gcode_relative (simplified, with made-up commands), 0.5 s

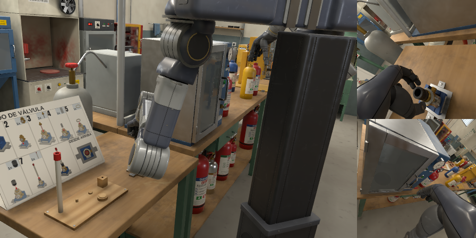R 499 -321 453, 0 0 -100, 100 0 0, 96, tips 15 -12 123, 21 106 124, 4 106 125, -13 107 122, -28 104 102. L 443 215 120, 1 0 -100, -100 -5 -1, 37, tips 15 -21 124, 24 -73 125, 6 -72 125, -10 -40 66, -21 -39 59. Base. Camera -598 495 596, 88 -36 -32, -36 -93 8

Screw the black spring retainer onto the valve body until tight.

T1 G91 G1 X0.0 Y0.5 Z0.1
T2 G91 G1 X-0.4 Y-2.1 Z-0.5 A-0.1 B-0.3 C0.2 S27.0
T2 M100 (thumb) -0.2 -5.1 0.0
T2 M100 (index) 0.0 4.1 0.0
T2 M100 (middle) 0.0 5.0 0.0
